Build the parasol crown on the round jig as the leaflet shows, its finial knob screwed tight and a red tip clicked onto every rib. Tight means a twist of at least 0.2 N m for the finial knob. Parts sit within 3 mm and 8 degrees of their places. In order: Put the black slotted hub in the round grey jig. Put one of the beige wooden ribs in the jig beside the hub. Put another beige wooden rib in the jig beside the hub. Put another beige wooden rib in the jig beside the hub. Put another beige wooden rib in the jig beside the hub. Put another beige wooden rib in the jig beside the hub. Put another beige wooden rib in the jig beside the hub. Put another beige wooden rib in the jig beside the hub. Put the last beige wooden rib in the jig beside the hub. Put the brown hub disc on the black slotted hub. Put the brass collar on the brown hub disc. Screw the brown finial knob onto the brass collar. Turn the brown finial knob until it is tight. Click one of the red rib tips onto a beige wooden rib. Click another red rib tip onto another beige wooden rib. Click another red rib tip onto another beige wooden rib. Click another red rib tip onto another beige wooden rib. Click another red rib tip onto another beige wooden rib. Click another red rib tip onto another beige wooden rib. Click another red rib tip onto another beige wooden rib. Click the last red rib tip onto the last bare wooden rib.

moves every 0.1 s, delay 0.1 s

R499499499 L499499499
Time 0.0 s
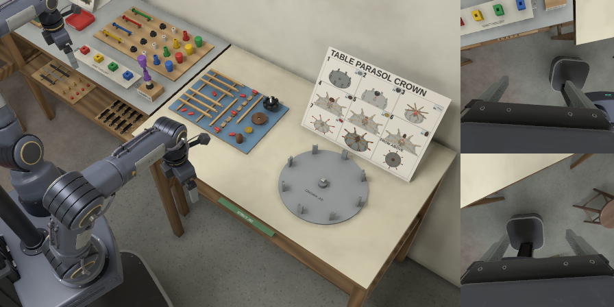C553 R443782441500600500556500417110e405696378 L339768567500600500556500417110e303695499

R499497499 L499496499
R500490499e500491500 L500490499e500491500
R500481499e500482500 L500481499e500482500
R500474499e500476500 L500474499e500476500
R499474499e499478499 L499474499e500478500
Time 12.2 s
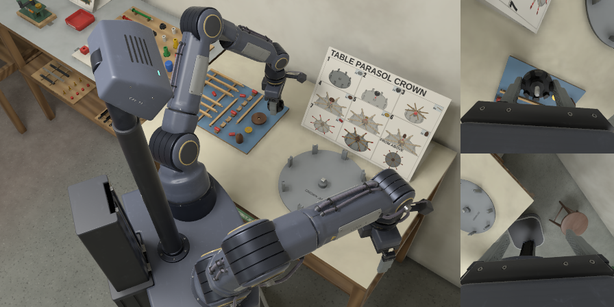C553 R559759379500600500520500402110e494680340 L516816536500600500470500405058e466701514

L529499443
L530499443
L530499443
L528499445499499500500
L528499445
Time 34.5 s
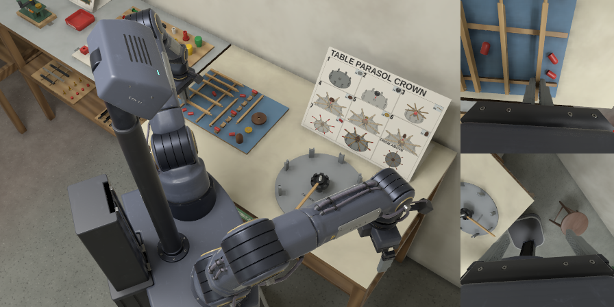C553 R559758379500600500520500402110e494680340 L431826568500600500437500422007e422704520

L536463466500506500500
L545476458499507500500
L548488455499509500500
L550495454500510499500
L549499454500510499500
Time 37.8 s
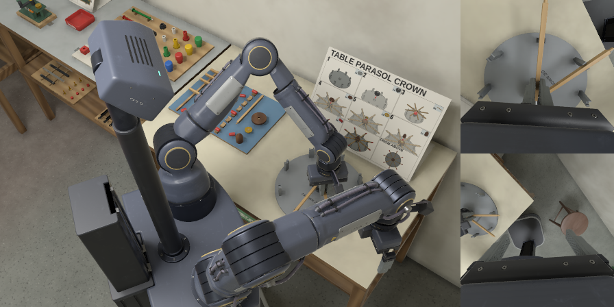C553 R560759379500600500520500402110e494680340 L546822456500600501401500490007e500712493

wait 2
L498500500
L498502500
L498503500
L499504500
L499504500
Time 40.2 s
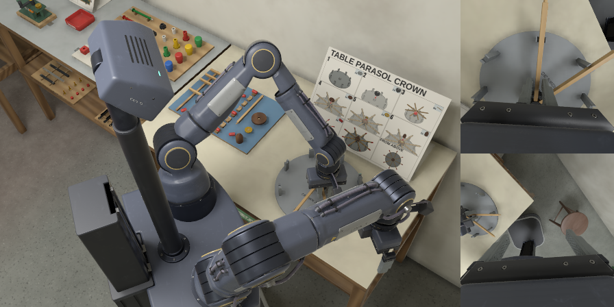C553 R560759379500600500520500402110e494680340 L546826456500600501401500490017e502714493

L498492501
L497479502
L489472513500499500500e479484512
L477473531500497500500e466480522
L465481545500495500500
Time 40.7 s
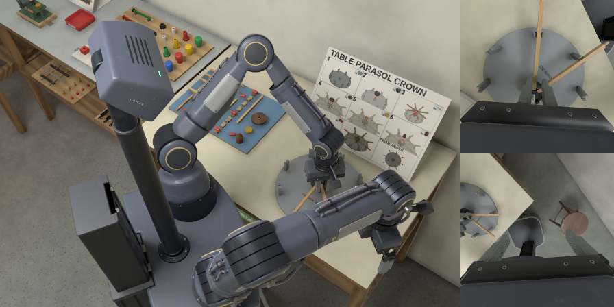C553 R560759379500600500520500402110e494680340 L542817462500600501401500488017e493708498

L459489553500493500500
L459496554500492500500
L458498556500492500500
L459499554500491500500
L458500554500490500500
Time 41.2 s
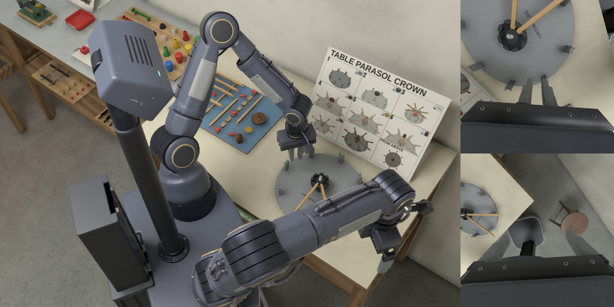C553 R559759379500600500520500402110e494680340 L522814490500600500403501474017e470699509

L458500555500489501500
L458499555500489501500
L459499554500489500500
L459499554500489500500
L459499554500488500500
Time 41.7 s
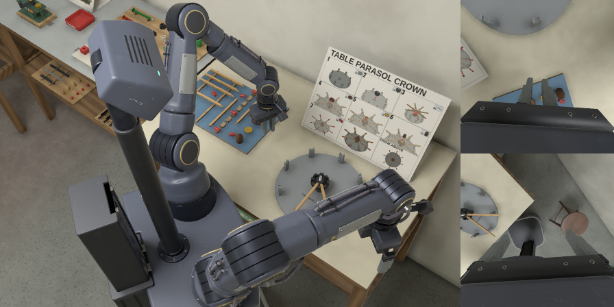C553 R559759379500600500520500402110e494680340 L501814520500600500410500456017e451696513

L459499554501488500500
L459500554501488500500e476504507
L460500554500489500500
L458500555500489500500
L459499553501489500500
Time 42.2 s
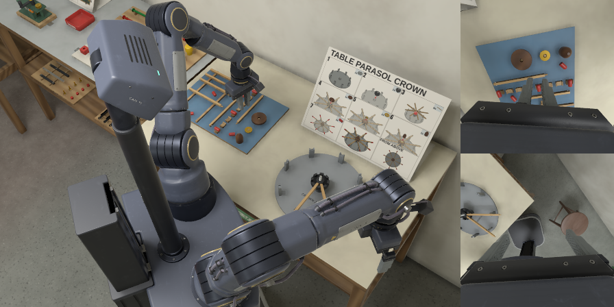C553 R559758379500600500520500402110e494680340 L482814549500600499421500438017e439698517

L458499554501490500500
L459499554500491500500
L459501554500491501500
L459504553501491501500
L461510550501493500500
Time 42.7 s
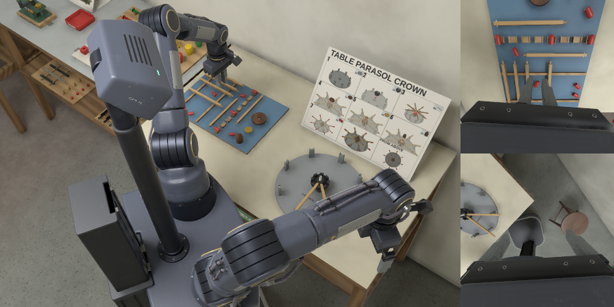C553 R559758379500600500520500402110e494680340 L461815578500600500433500425017e432707524

L467518543501495500500
L476524532501496500500
L486526518
L494519506
L499509500
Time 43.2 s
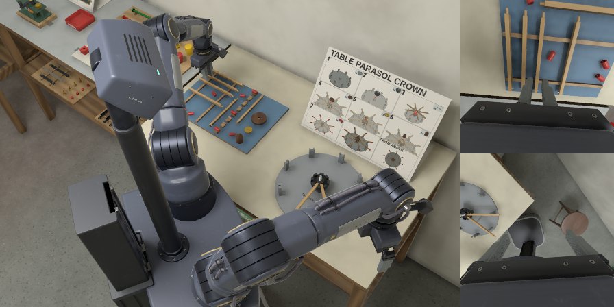C553 R559758379500600500520500402110e494680340 L451826593500600500438500422017e430721533

hold
L500499499500500500500
L500498499
hold
L500503498
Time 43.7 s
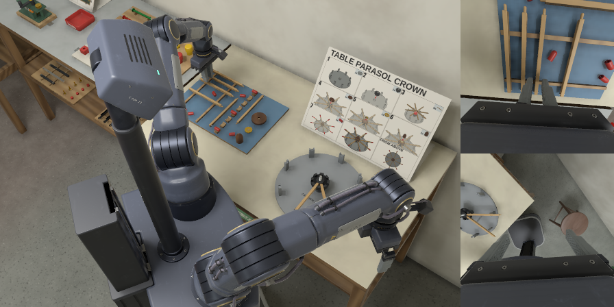C553 R559758379500600500520500402110e494680340 L451827593500600500438500422017e430722533

L500512499
L499518499
L500516499
L500510498
hold
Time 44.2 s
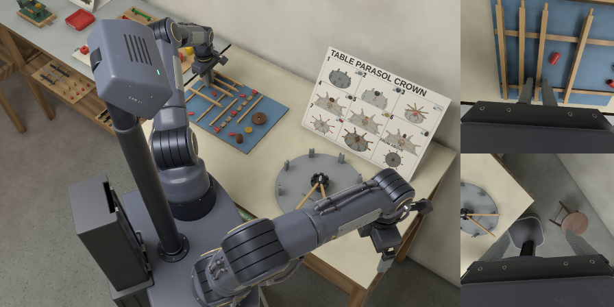C553 R559758379500600500520500402110e494680340 L451834593500600500438500422017e431726535

hold
hold
L499499499500501500483
hold
hold
hold
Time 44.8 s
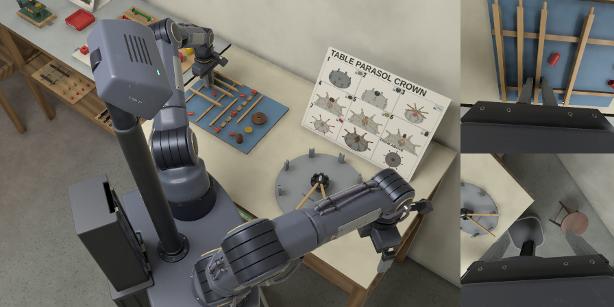C553 R559758379500600500520500402110e494680340 L451834593500600500437500422017e430726535

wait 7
L500498499
hold
hold
L500498498
hold
hold
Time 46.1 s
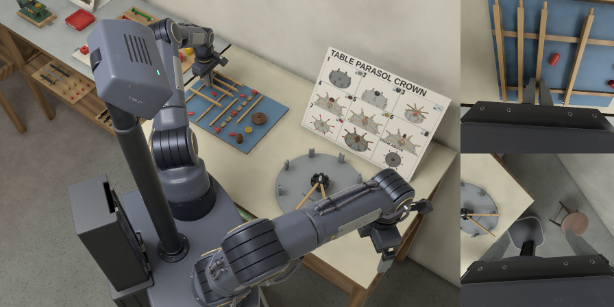C553 R559758379500600500520500402110e494680340 L451834593500600500437500422007e431726535

L500486499
L502472497
L509459488
L518455476
L528463464e505463477
